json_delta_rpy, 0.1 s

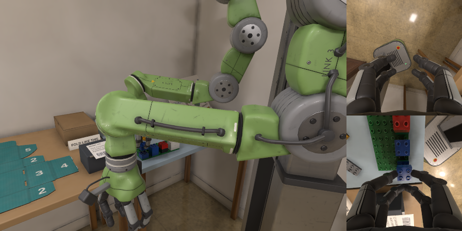R 368 -185 69, -1 0 -100, -73 69 1, 25, tips 18 -20 146, 18 21 146, -18 5 146, -18 -4 146. L 253 196 88, 0 0 -100, 91 -41 0, 36, tips 19 26 147, 18 -26 146, -18 -26 146, -18 26 147. Base. Camera 86 517 467, 19 -92 -34, -98 -21 3

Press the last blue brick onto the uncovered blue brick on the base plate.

{"right": {"position": {"x": 0.6, "y": -0.4, "z": -3.8}, "grip": 0.08}, "left": {"grip": 0.29}}
